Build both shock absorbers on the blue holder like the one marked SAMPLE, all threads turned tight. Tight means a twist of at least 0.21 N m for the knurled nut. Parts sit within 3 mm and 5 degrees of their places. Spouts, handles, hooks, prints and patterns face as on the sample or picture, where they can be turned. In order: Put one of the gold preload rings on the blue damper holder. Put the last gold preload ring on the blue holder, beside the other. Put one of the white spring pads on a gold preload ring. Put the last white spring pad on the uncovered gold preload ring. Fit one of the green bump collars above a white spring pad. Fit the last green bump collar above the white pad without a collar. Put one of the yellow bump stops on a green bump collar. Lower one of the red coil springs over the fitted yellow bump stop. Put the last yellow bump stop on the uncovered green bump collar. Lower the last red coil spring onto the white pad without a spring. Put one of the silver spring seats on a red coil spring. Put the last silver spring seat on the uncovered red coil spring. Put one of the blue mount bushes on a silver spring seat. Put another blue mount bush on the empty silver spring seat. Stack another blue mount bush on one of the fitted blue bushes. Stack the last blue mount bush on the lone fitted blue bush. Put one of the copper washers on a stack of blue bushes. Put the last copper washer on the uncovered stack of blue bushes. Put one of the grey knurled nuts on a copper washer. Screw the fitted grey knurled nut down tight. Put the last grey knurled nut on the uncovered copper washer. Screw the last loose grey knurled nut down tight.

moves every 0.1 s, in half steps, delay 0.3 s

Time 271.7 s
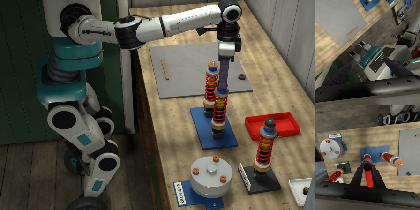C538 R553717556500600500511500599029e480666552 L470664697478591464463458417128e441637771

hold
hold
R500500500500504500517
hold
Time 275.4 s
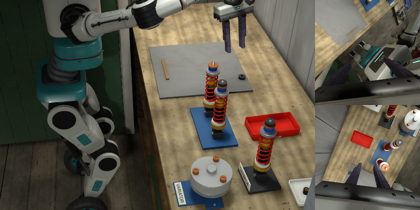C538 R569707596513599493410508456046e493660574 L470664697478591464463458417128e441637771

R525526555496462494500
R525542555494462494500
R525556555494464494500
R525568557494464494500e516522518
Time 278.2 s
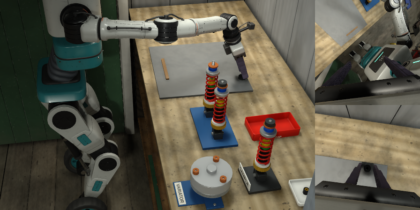C538 R591770648534594504512500401046e507692604 L470664697478591464463458417128e441637771

hold
hold
R500500500500500500460
R500500500500500500460
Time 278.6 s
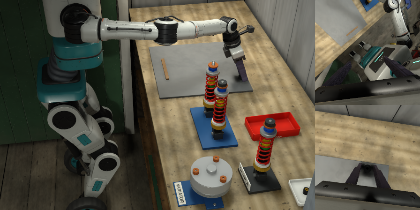C538 R591774648534594504512500401046e507694605 L470664697478591464463458417128e441637771

R500500500500500500460
hold
R500500500500500500460
hold
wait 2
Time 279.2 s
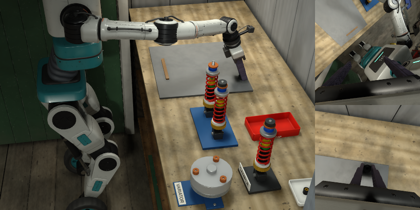C538 R591774648534594504512500401029e507694605 L470664697478591464463458417128e441637771

R500486500
R496470496
R488446482500502500500
R477430463500506500500
R465422447500508502500e484438424
R458422437500508502500
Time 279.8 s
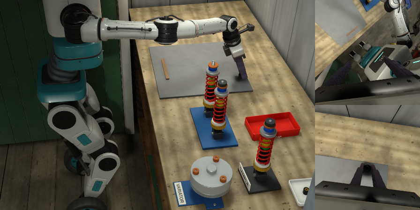C538 R591771648534594504512500401029e507692603 L470664697478591464463458417128e441637771

R456422433500510502500
R454422433500510502500
R454422433500510502500
R456422433500510502500
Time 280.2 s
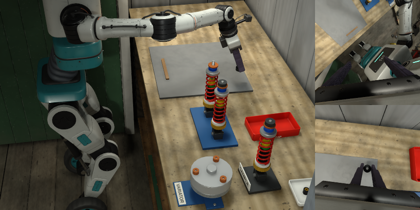C538 R584755638535594503507500400029e504680588 L470664697478591464463458417128e441637771

R456422433500510502500
R456422431500510502500
R456422431498510502500
R456422433498510502500e455472455
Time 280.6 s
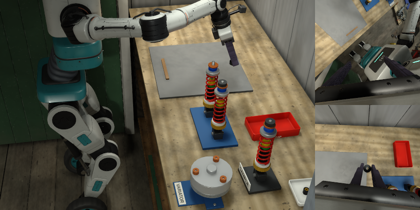C538 R575738623535594500500500400029e496671572 L470664697478591464463458417128e441637771

R456422433500510502500e453474457
R456422431500510502500
R456432433500508502500
R458444437500508502500
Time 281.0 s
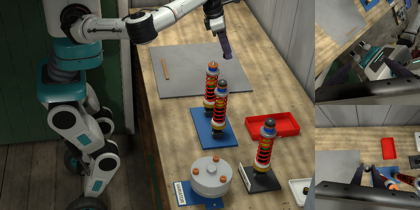C538 R566723610535594498493500400029e486666560 L470664697478591464463458417128e441637771

R463462445498506500500
R471480455498504500500
R481506470
R490526482
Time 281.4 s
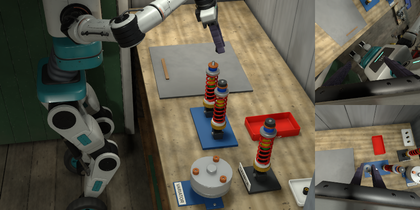C538 R555706594534594496486501401029e477664551 L470664697478591464463458417128e441637771

R496530492
R498522498
R498512502
hold
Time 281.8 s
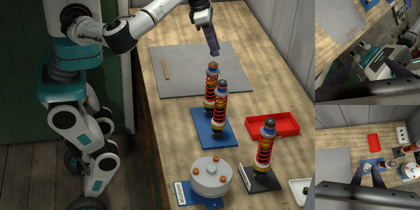C538 R551706587534594494484500401029e472666546 L470664697478591464463458417128e441637771

hold
hold
R502506500
R502514498
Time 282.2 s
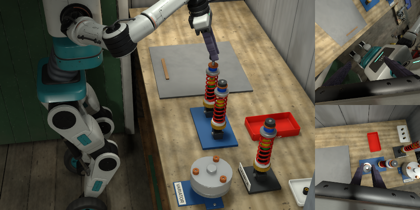C538 R550709587534594494484500401029e472668545 L470664697478591464463458417128e441637771

R500518498
R500516500
R500514502
R500514500
hold
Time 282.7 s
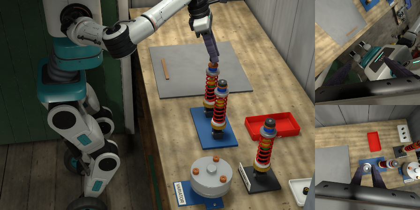C538 R551712587534594494484500401029e471669545 L470664697478591464463458417128e441637771

hold
hold
R500502500500500500513
hold
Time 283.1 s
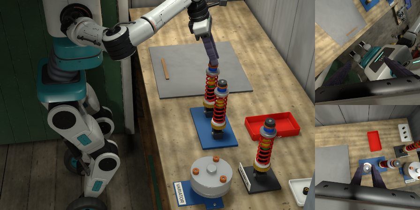C538 R550714587534594494484500401029e471670544 L470664697478591464463458417128e441637771

hold
hold
R500500500502500502500
R500500500502500506500
R498502500502500514500
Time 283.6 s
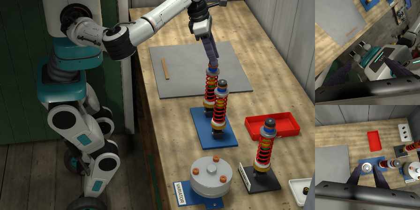C538 R551714587534594494484500401042e471670544 L470664697478591464463458417128e441637771

R496502500503500522500
R496502502503500526500
R496502502503500528500e531478535
R496502500503500526500
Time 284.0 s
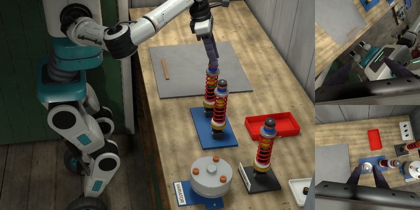C538 R550715587529596495484500401042e473669546 L470664697478591464463458417128e441637771

R496500500503500522500
R496500500504500516500
R498500502502500510500
hold
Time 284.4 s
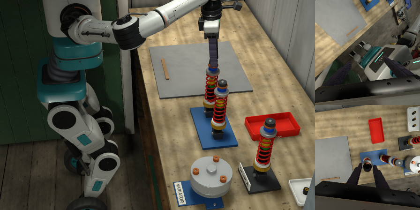C538 R549715587509600498484500401042e479665552 L470664697478591464463458417128e441637771

R500500500500500502500
hold
R500500500500500500460
R500500500500500500460
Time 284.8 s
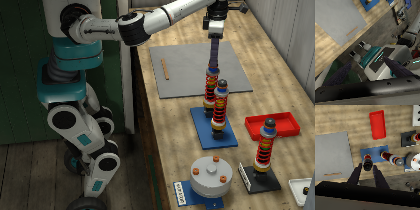C538 R549715587500600500484500401042e483665556 L470664697478591464463458417128e441637771

R500500500500500500460
hold
R500500500500500500490
R500500500500500500490
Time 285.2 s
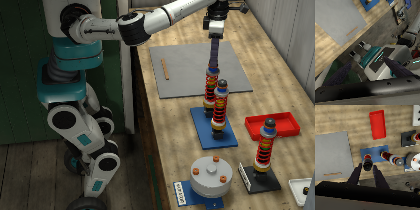C538 R549715587500600500484500401032e483665556 L470664697478591464463458417128e441637771

R500500500500512500490
R500500500500534500500
R500500500500562500500
R500500500500588500500
R500500500500604500500e496490502
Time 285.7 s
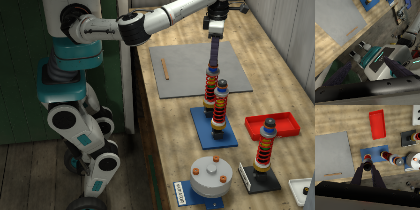C538 R549715587500600500481500402029e483665556 L470664697478591464463458417128e441637771

R500500500500610500500
R500500500500610500500
R500500500500610500500
R500500500500610500500e498490502
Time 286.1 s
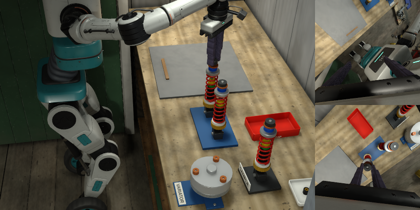C538 R549715587500600500429500430029e482664556 L470664697478591464463458417128e441637771

R500500500500610500500
R502500500500608500500
R502500500500608500500
R502500500500610500500e496488504
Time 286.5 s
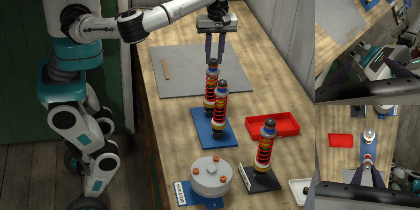C538 R549715587500600500400500505029e482662556 L470664697478591464463458417128e441637771

R502500500500610500500
R502500500500610500500
R502500500500610500500
R502500500500610500500e496488504
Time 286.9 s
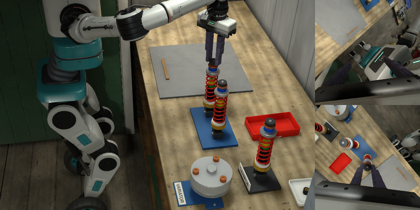C538 R549715587500600500435500576029e481660557 L470664697478591464463458417128e441637771

R502500500500610498500
R502500500500610498500
R502500500500610500500
R502500498500610500500
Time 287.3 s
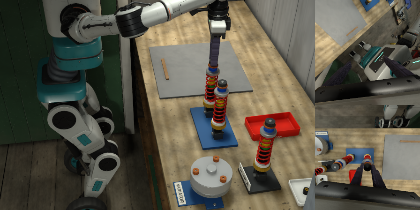C538 R549715587500600500511500599029e481659558 L470664697478591464463458417128e441637771

R502500498500610500500
R502500498500610500500
R502500498500610500500e500502500
R502500498500610500500
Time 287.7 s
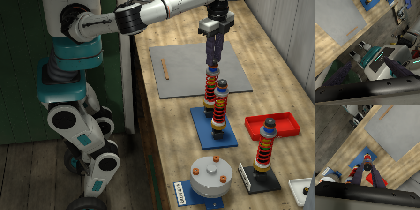C538 R549715587500600500581500559029e480657558 L470664697478591464463458417128e441637771

R502500498500610500500
R500500498500598500500
R500500498500576500500
R500500498500548500500
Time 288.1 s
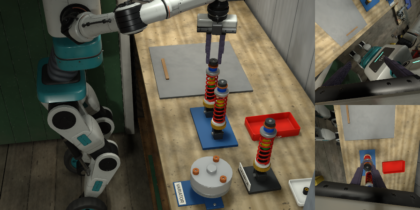C538 R549715587500600500598500481029e480657558 L470664697478591464463458417128e441637771

R500500498500522500500
hold
hold
R500500498500498500513
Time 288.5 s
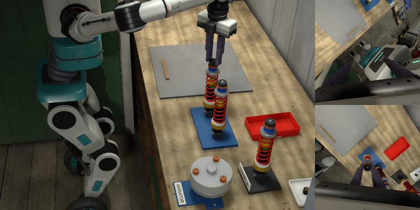C538 R549715587500600500573500431029e480656559 L470664697478591464463458417128e441637771

hold
hold
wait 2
R500500500500500500500
R500500502500496500500
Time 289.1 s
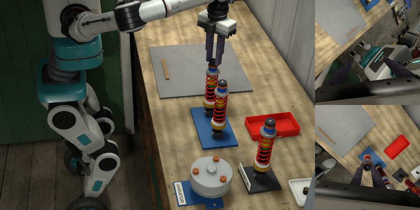C538 R549715587500600500571500430029e480655559 L470664697478591464463458417128e441637771

R500500502500478500500
R500500500500454500500
R500500500500426500500
R500500500500404500500
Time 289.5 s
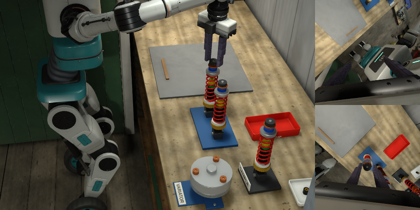C538 R549715587500600500572500430042e480656559 L470664697478591464463458417128e441637771

R500500500500394500500
R500502500500392500500
R500502500500392500500
R500500500500392500500
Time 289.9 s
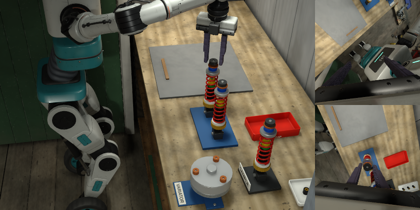C538 R549715587500600500597500475042e480657558 L470664697478591464463458417128e441637771

R500498500500392498500e500504496
R500500500500392498500
R500500500500392500500
R500502500500392500500
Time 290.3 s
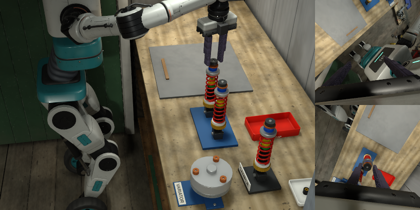C538 R549715587499600500590500544042e481660557 L470664697478591464463458417128e441637771

R500500500500392500500
R500500500500392500500e500502500
R500500500500392500500
R500498500500392498500
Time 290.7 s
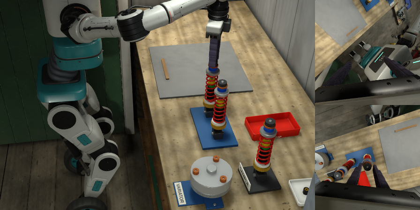C538 R549715587500600500530500595042e482662556 L470664697478591464463458417128e441637771

R500500500500392500500
R500500500500392500500
R500500500500392500500e502504500
R500500500500392500500
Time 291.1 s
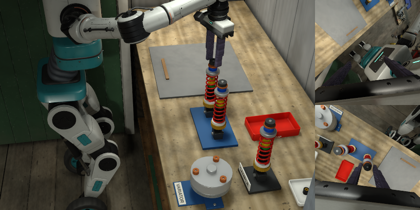C538 R549715587500600500443500582042e482663556 L470664697478591464463458417128e441637771

R500500500500392500500
R500502500500392500500
R500500500500392500500e500502500
R500500500500392500500
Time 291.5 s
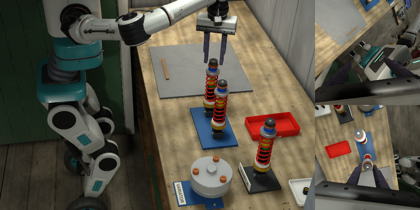C538 R549715587500600500401500516042e483665556 L470664697478591464463458417128e441637771

R500500500500392500500
R500500498500392500500
R500500498500394500500
R500500500500396500500e500500500
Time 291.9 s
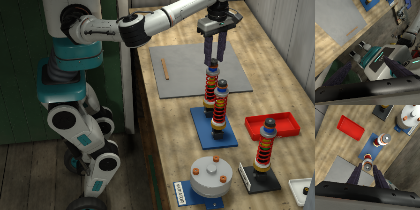C538 R549715587500600500415500448042e483666556 L470664697478591464463458417128e441637771

R500500502500414500500
R500500502500438500500
R500500500500468500500
R500500498500490500500
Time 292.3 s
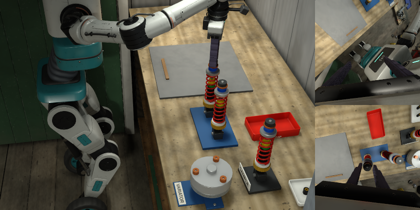C538 R549715587500600500478500402042e483667556 L470664697478591464463458417128e441637771

hold
R500500500498500500460
R500500500498500500460
R500500500500500500460
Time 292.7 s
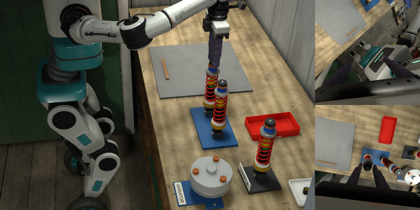C538 R549715587500600501517501401042e484668556 L470664697478591464463458417128e441637771

R500500500
R500500500500500498471
hold
R500500500500504500500
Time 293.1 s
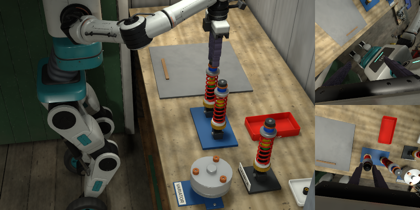C538 R549715587500600500517500401029e484668556 L470664697478591464463458417128e441637771

R500500500500524500500
R500500500500548500500
R500500500500574500500
R500500500500596500500e500492502
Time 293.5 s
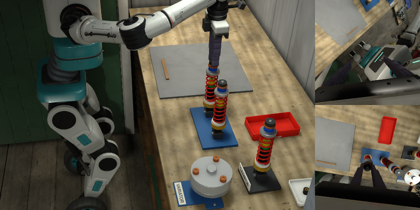C538 R549715587500600500516500401029e483668556 L470664697478591464463458417128e441637771

R500500500502608500500
R500500500502610500500
R500500500500608500500e498492502
R500500500500608500500
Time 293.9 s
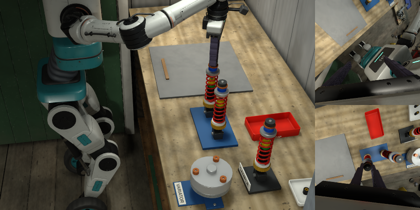C538 R549715587500600500465500406029e483667556 L470664697478591464463458417128e441637771

R500500500500610500500
R500500500500610500500
R500500500500610500500e496488502
R502500500500608500500
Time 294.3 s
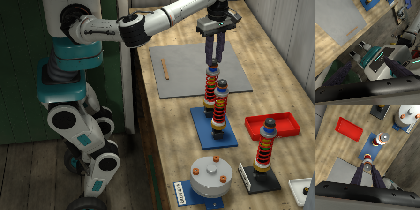C538 R549715587500600500408500462029e483666556 L470664697478591464463458417128e441637771

R502500500500608500500
R502500500500610500500
R502500500500610500500
R502500500500610500500e496490502
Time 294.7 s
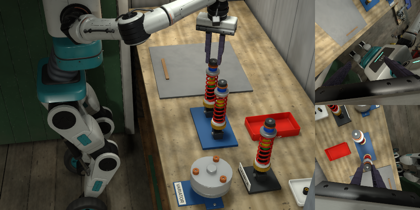C538 R549715587500600500409500541029e482664556 L470664697478591464463458417128e441637771

R502500500500610498500
R502500500500608498500
R502500500500608500500
R502500500500610500500e498490504
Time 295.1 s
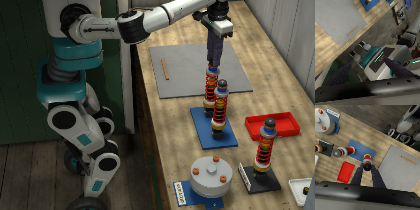C538 R549715587500600500468500595029e482663556 L470664697478591464463458417128e441637771

R502500500500610500500
R502500500500610500500
R502500500500610500500
R502500498500608500500e496486504
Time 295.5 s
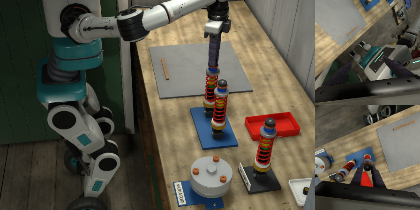C538 R549715587500600500547500588029e482661557 L470664697478591464463458417128e441637771

R502500498500608500500
R502500498498610500500
R502500498498610500500
R500500500500606500500
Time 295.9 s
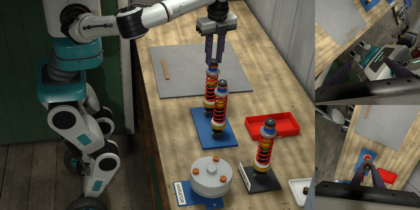C538 R549716587500600501596500526029e481659557 L470664697478591464463458417128e441637771

R500500500500586500500
R500500500500562500500
R500500498500534500500e498490504
hold
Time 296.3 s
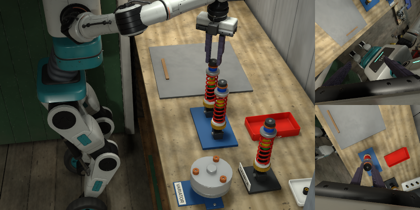C538 R549716587500600500586500448029e480658558 L470664697478591464463458417128e441637771

hold
hold
R500500500500500500513
hold
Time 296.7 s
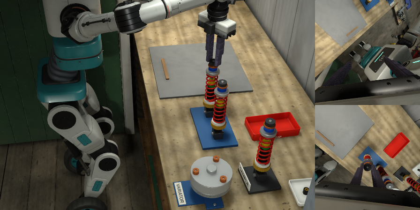C538 R549716587500600500567500426029e480656558 L470664697478591464463458417128e441637771

hold
hold
R500500500500496500500
R500500500500476500500
R500500500500454500500
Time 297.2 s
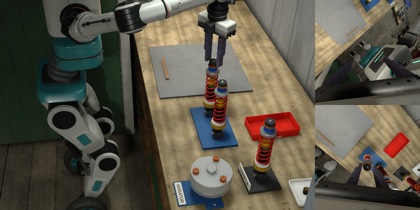C538 R549716587500600500567500426042e480656558 L470664697478591464463458417128e441637771

R500500500500426500500
R500500500500402500500
R500500500500392500500
R500500500500392500500
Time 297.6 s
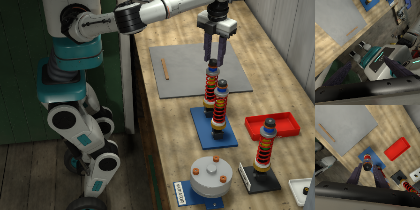C538 R549716587500600500579500438042e480657558 L470664697478591464463458417128e441637771

R500500500500392500500e500504498
R500500500500390498500
R500500500500390498500
R500502498500392500500
